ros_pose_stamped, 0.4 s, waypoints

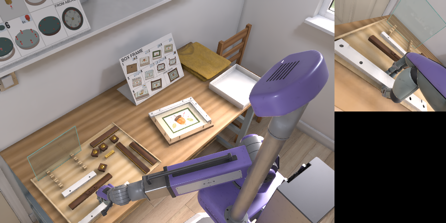R 400 503 23, 0 0 -100, 98 19 0, 30, tips 15 23 122, 24 66 123, 6 69 123, -8 31 78, -18 32 70. Base. Camera -267 744 1390, 52 -44 -73, -59 -80 6
pose: {position: {x: 0.3996, y: 0.5031, z: 0.0230}, orientation: {x: -0.635, y: -0.773, z: -0.002, w: 0.002}}
gripper: {position: 0.0296}
thumb: {thumb_x: 0.0150, thumb_y: 0.0226, thumb_z: 0.1220}
index: {index_x: 0.0241, index_y: 0.0658, index_z: 0.1233}
middle: {middle_x: 0.0063, middle_y: 0.0687, middle_z: 0.1226}
ring: {ring_x: -0.0085, ring_y: 0.0313, ring_z: 0.0784}
little: {little_x: -0.0183, little_y: 0.0321, little_z: 0.0704}
base: {forward: 0.0000, left: 0.0000, turn_left: 0.000}

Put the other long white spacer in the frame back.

pose: {position: {x: 0.3996, y: 0.5029, z: 0.0331}, orientation: {x: -0.635, y: -0.773, z: -0.002, w: 0.002}}
gripper: {position: 0.0105}
thumb: {thumb_x: 0.0166, thumb_y: 0.0421, thumb_z: 0.1164}
index: {index_x: 0.0229, index_y: 0.0562, index_z: 0.1202}
middle: {middle_x: 0.0058, middle_y: 0.0578, middle_z: 0.1195}
ring: {ring_x: -0.0084, ring_y: 0.0300, ring_z: 0.0730}
little: {little_x: -0.0160, little_y: 0.0310, little_z: 0.0653}
base: {forward: 0.0001, left: 0.0001, turn_left: 0.000}
